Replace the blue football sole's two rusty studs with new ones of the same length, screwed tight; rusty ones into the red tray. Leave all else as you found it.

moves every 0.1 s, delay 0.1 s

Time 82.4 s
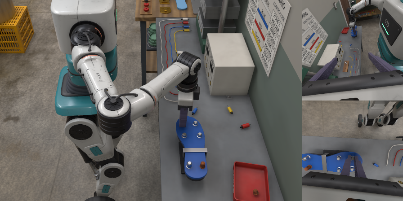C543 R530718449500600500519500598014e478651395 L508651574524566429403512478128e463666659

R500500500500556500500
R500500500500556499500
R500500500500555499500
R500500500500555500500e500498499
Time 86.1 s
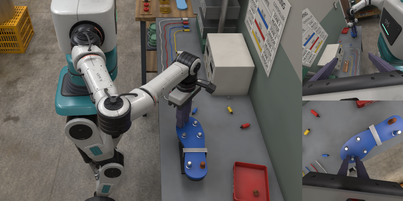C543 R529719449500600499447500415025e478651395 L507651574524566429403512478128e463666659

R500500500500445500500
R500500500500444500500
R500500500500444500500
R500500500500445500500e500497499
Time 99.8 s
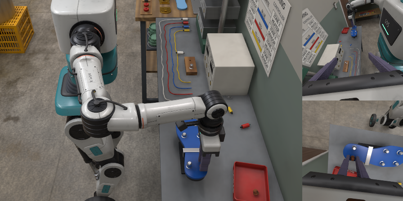C543 R543718403500600500499500600025e468650392 L508651574524566429403512478128e463666659

R500500500500547500500
R500500500500555500500
R500500500500555500500
R500500500500555500500
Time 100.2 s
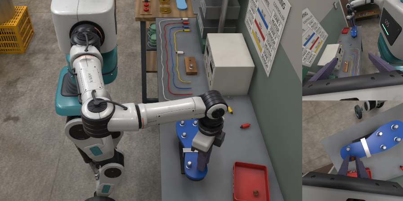C543 R543718403500600500560500580025e468650392 L508651574524566429403512478128e463666659

R500500500500556500500
R500500500500556499500
R500500500500555499500
R500500499500555500500
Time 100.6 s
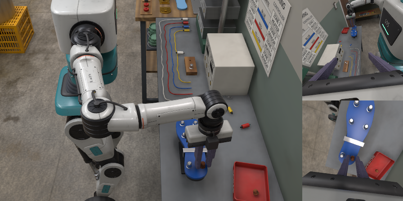C543 R542718403500600499600500509025e468650392 L508651574524566429403512478128e463666659

R500500500501556500500
R500500500500556500500
R500500500500555500500
R501500500500555499500
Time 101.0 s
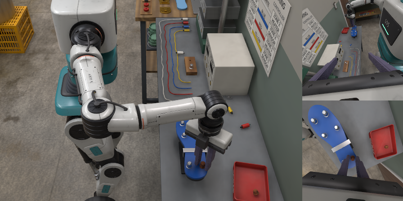C543 R542718403500600499574500432025e468651392 L507651574524566429403512478128e463666659

R500500500500556499500
R500500500500556500500
R500500500500555500500
R500500500500555500500e500497499
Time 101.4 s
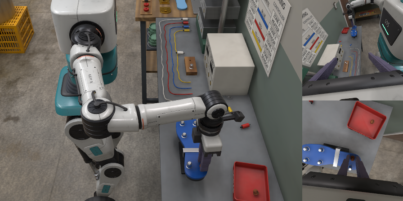C543 R543718403500600500499500400025e468651392 L507651574524566429403512478128e463666659

R500500500500556500500
R500499500500556499500
R500500500500555500500
R500500500500555500500
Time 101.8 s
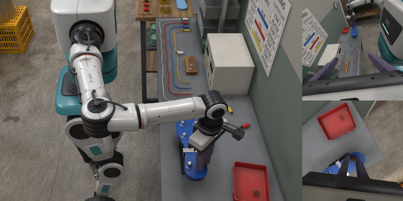C543 R543718403500600500425500434025e468650392 L508651574524566429403512478128e463665659

R500500500500555500500
R500500500500556500500
R500500500500556500500
R500500500500555500500
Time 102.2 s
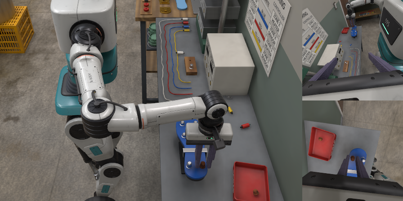C543 R543718403500600500401500512025e468651392 L507651574524566429403512478128e463665659

R500500500500555500500
R500500500500556500500
R500500500500552500500
R500500500500532500500
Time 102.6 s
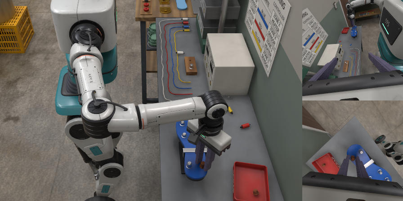C543 R543718403500600500442500581025e468651392 L507651574524566429403512478128e463665659

R500500500500511500500
hold
R500500500500500500475
hold
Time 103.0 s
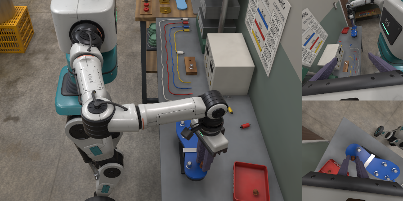C543 R543718403500600500458500591025e468651392 L508651574524566429403512478128e463665659

hold
hold
hold
hold
R500500500500477500500
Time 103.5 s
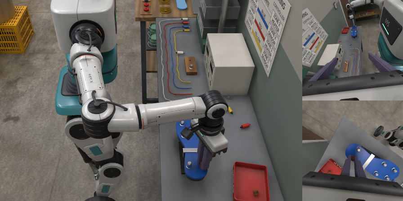C543 R543718403500600500458500591014e468651392 L507651574524566429403512478128e463665659

R500500500500453500500
R500500500500445500500
R500500500500445500500
R500500500500444500500
